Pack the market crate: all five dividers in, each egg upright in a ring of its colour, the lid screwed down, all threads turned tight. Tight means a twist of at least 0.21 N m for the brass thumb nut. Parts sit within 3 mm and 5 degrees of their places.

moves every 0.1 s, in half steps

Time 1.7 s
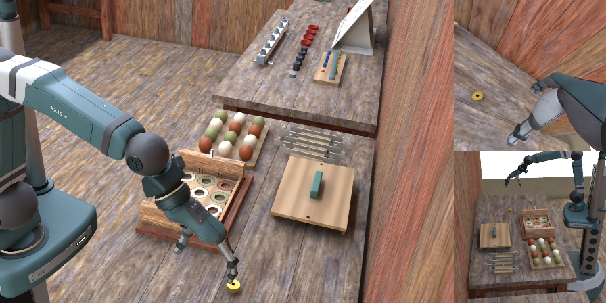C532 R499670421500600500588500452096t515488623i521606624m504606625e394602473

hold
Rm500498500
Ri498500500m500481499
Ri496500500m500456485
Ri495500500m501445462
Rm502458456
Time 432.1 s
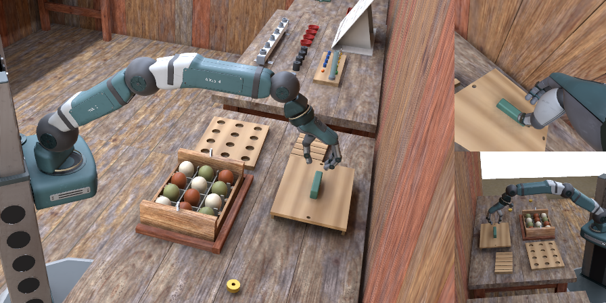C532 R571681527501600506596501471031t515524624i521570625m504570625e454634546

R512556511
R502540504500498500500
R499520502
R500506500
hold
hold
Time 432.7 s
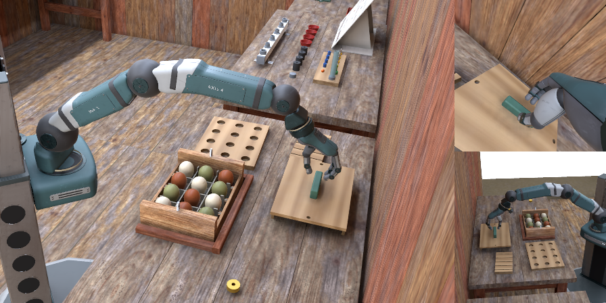C532 R572688528501600506596501472031t515524624i521570625m504570625e455636547

hold
R501518496
R500534493499500497500
R501538496
R498528499500500500500
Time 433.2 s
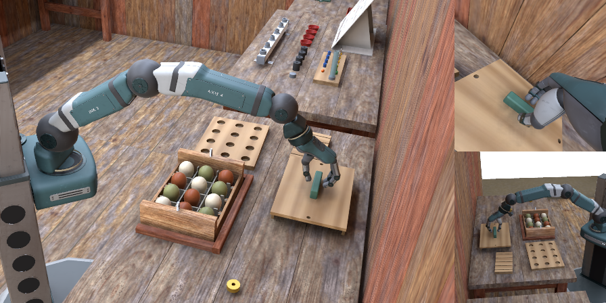C532 R572695527502600506596500472031t515524624i521570625m504570625e455635546

R500518500
R501508498
hold
Rt500504500i500496500m500496500
hold
Ri500495500m500496500
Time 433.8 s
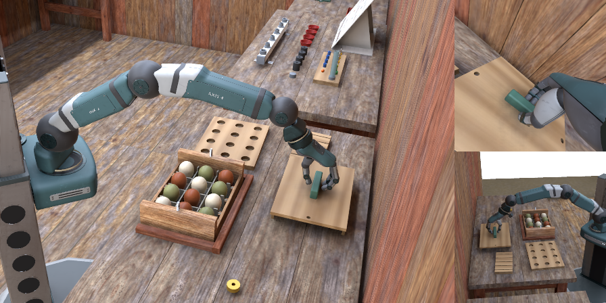C532 R572696527502600506596500472026t515526624i521567625m504568625e456636546

Rt500503500i500495500m500496500
Ri500495500m500496500
Rt500503500i500495500m500496500
Ri500499500m500496500
Rt500503501m500496501
Rt500502500i500496499m500500499
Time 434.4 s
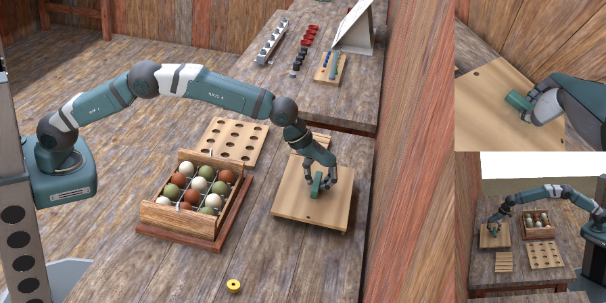C532 R572696527502600506596500472018t516530625i521563626m504562626e456636546

Rt500508498i499492498m500498499
Rt501514495i499488496m500496497
Rt501515495m500495498
Rt501516495i500487496m500494498
hold
R500498500
R500486500i499488496
R500472500
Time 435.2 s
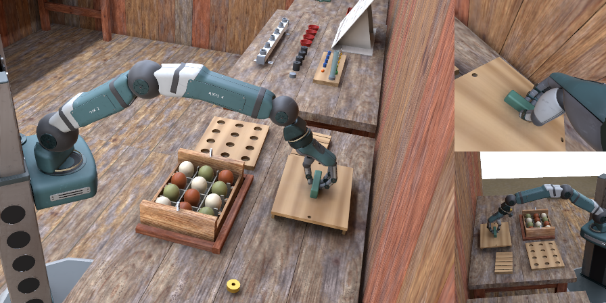C532 R572695527501600506596500472015t515531624i522560625m504561625e456636546

R500460500
R499452502
R499436502
R497418501
R487408501
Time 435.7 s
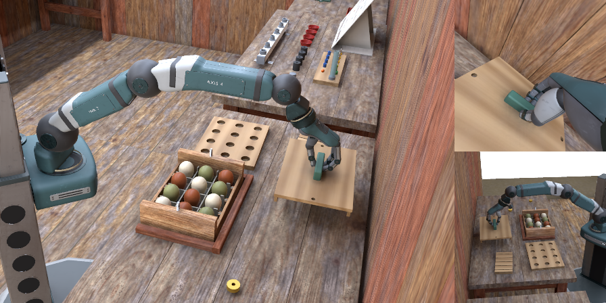C532 R571679527502600506596500472015t515531624i522560625m504561625e455636546

R473412501
R446434505
R422460508500502500500t503517495i499489496
R414482510
R422492508500502500500
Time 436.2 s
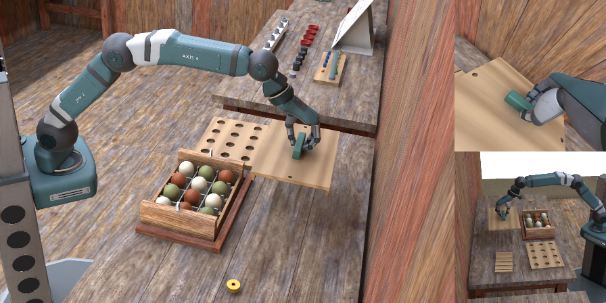C532 R554667529502600506596499471015t515531624i521560626m504561625e440620549

R445498504
R465498503
hold
R496498499
hold
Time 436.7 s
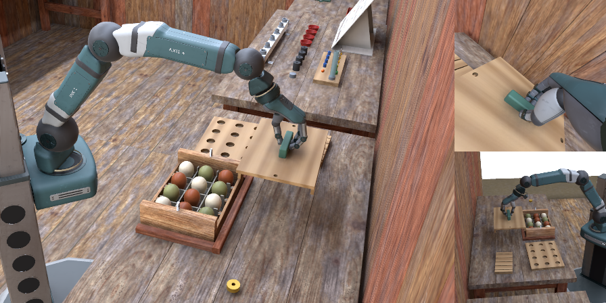C532 R548667529502600505596500471015t516531624i521560626m504561625e432614551

hold
hold
hold
B496500500
B484500501
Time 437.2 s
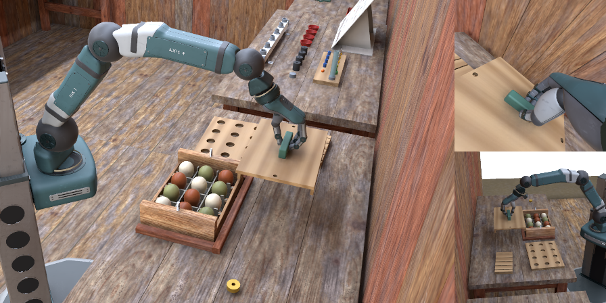C532 R547667529502600505596500471015t516531624i521560626m504561625e431614550

B468500502
R494494498 B455500503
B447500504
B446500505
B452500504
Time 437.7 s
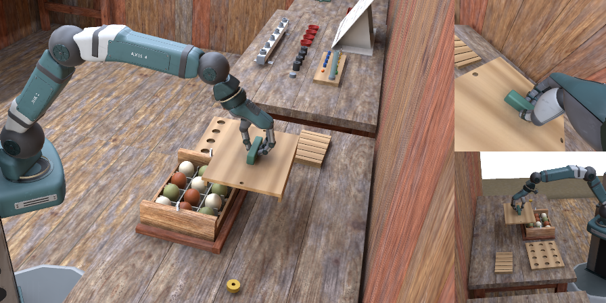C532 R525667519502600506596500472015t516531624i521560626m504561625e411614541

B464500503
B479500502
hold
hold
hold
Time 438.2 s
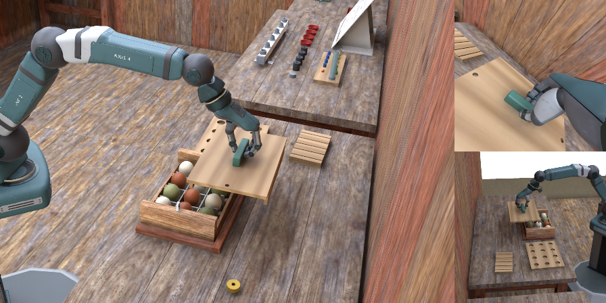C532 R519667517502600506596500472015t516531624i521560626m504561625e402614536

hold
hold
hold
hold
hold
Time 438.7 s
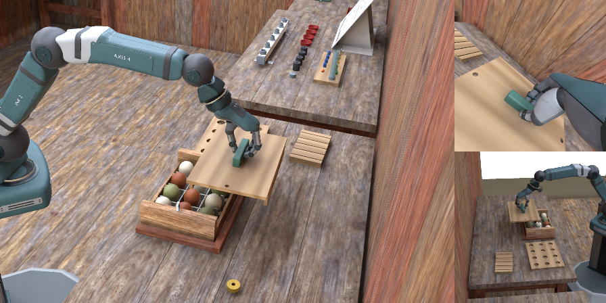C532 R518667517502600506596500472015t516531624i521560626m504561625e402614536

R475498491500502500500
R448498477500506500500
R419496466500510500500
R408502461500512500500
R416516464500510500500
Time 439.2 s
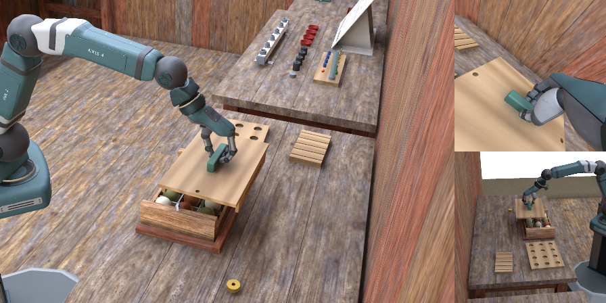C532 R501668509503600505594499465015t516531624i521560626m504561625e389608537

R433528470500508500500
R462534482
R483532489499502502500
R496520495
hold
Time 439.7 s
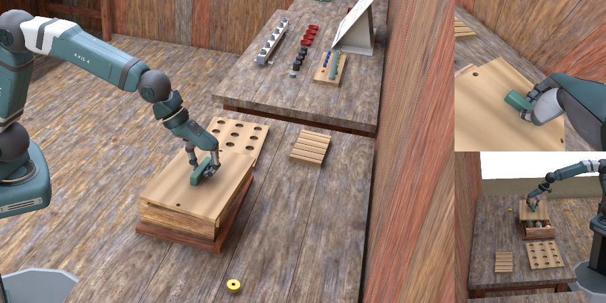C532 R494675506503600505593499462015t516531624i521560626m504561625e382605538

hold
hold
hold
hold
hold
R493498522500496500500
